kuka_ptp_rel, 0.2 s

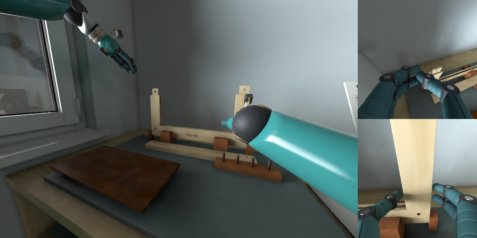R joints 62 1 -45 72 -24 -54 153, 658 131 138, 95 23 -20, 24 -97 1, 56, tips 0 -36 145, 12 36 147, -12 36 146. L joints -13 108 34 82 112 -52 80, 516 569 362, 80 -6 -60, -11 -99 -4, 0, tips 0 6 145, 12 -3 146, -12 -3 146. Torso joints 483. Base. Head 37 10. Camera 182 56 235, 79 59 -18, 60 -80 0

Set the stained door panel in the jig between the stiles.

R: PTP_REL {A1 0.00, A2 -0.02, A3 0.00, A4 -0.06, A5 0.00, A6 0.03, A7 0.02}
R: GRIP(66.5)
R: SET_thumb({thumb_x 0.0, thumb_y 1.0, thumb_z 0.0})
R: SET_index({index_x 0.0, index_y -1.1, index_z 0.0})
L: PTP_REL {A1 -0.03, A2 0.06, A3 -0.07, A4 -0.04, A5 0.09, A6 0.07, A7 -0.05}
